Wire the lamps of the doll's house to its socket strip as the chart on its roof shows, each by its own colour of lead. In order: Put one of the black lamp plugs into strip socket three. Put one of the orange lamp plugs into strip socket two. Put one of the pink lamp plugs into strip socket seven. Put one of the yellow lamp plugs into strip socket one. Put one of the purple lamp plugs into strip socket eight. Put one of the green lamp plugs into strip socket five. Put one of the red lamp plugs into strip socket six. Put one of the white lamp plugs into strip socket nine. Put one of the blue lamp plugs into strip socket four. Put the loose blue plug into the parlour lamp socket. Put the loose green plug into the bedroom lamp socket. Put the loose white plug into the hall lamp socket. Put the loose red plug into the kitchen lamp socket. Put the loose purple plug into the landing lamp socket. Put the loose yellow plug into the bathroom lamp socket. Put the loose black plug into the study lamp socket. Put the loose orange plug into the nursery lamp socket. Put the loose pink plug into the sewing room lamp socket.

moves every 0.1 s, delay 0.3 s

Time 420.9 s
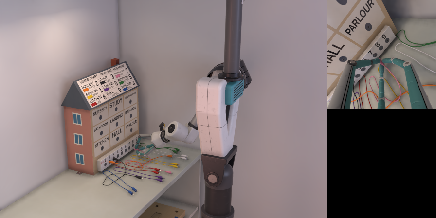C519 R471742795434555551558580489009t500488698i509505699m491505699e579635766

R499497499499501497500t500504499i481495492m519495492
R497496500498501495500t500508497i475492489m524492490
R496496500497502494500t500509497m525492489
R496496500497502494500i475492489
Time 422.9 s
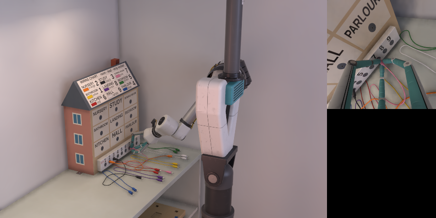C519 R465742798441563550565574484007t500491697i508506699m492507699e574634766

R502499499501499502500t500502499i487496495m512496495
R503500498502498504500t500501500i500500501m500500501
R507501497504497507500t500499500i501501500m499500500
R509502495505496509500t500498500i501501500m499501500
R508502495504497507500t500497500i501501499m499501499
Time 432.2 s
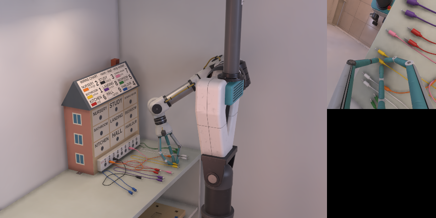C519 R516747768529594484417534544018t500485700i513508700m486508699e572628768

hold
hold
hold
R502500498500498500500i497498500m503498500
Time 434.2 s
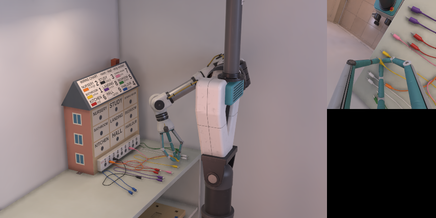C519 R518742767530594485415533541009t500487698i509504699m491504699e576626768

R501497499i489497496
R501490499t500503500m510497497
R500480498i490497497
R497467495500497502500t500502500
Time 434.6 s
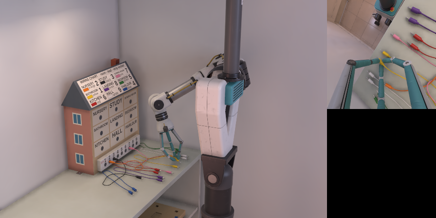C519 R518742767531594485416534541009t500488698i509504699m491505699e575626768

R493457492500492504500m511498496
R488452488499483509500i490497496
R485454485498475512500
R481460483499467514500m510497497
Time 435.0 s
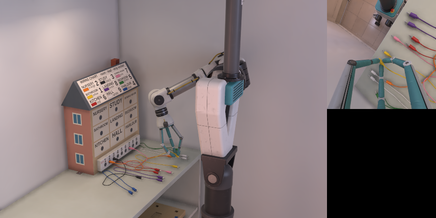C519 R518734767530594485414533540009t500488699i509504699m491505699e578625768

R480467482500463515500t500503499i488497496m511497496
R478474481503460513500
R476479480505459511500e502496500
R474483479509458508500t500504499i487496495m512496496e492498501
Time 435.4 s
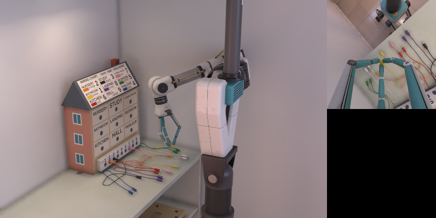C519 R511719762519598492402520510009t500488699i509504699m491505699e584620767

R473487478512457506500i486496495m513496496e486499502
R472492477516457504500m514496495
R472496477520458503500
R472499477524458503500
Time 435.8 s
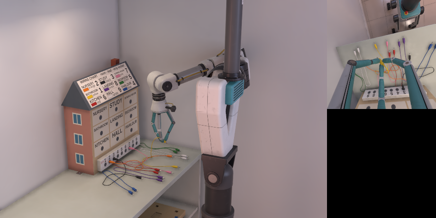C519 R502712757507600506408509461009t500488698i509505699m491505699e585619767

R472503478527459504500
R473507479529459505500
R474511480529460506500e482522498
R475514483528460507500e489521497
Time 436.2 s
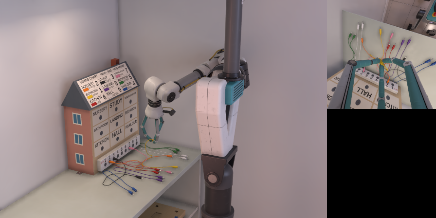C519 R492711752496596528435518427009t500489698i509505699m491506699e576621768

R475516485525461508500e498518497
R476517488522461507500
R476519490519462505500e517515497
R477521493518462502500t500503499i485496495
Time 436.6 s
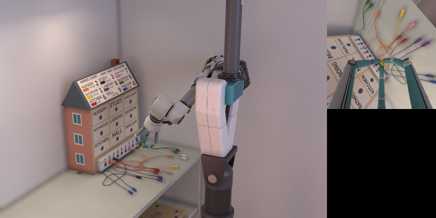C519 R479714747466578552479548415009t500489698i509505699m491506699e567629767

R477522495517464498500e517509498
R477523497519466495500e509508498
R476524498522469493500i486497495
R474528500525472493500
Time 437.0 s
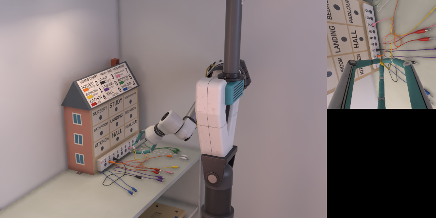C519 R469721744440564547514567427009t500489698i509505699m491506699e569635766

R471532501525477494500e478521493
R470533504519484497500
R471532505511492499500t500502499
R475523507
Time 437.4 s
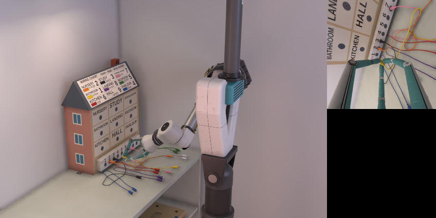C519 R459730743429558539543580458009t500489698i509505699m491506699e567639765

R480515506
R487506505i485497494
R494502502m515496494
R498499501m514496495
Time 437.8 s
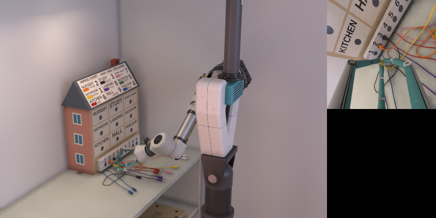C519 R449741745426554540548584474009t500488698i509505699m491506699e558647762

Rt500501500i488498496m512498496
hold
Rm512497496
Rt500501500i487497495m513497495
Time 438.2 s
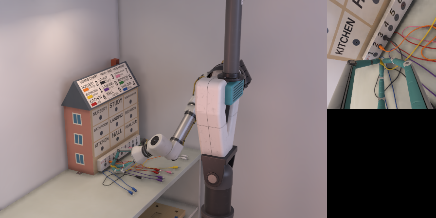C519 R446742747426555540548584474009t500488698i509505699m491506699e556648761

hold
hold
hold
hold
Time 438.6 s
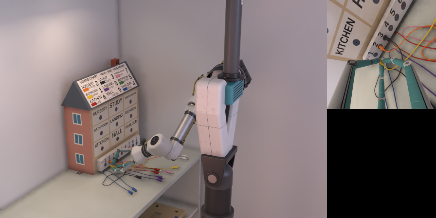C519 R446742747426555540548584474009t500488698i509505699m491506699e556648761

hold
R499498500499499497500t500503499i484496494m515496494
R498497501498499495500t500507497i480494492m520494492
R496496502497499493500t500508497i479494491m520493492
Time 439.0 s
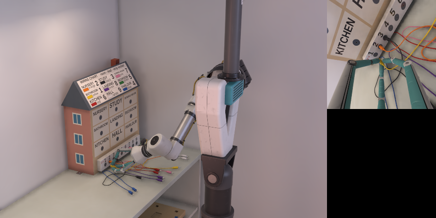C519 R446742747426555540548584474009t500488699i509505699m491506699e556648761

R496497501496499493500t500507498
R496498502i478493491m521493491
R495498502
R494498502500500499500t500505498i478494491
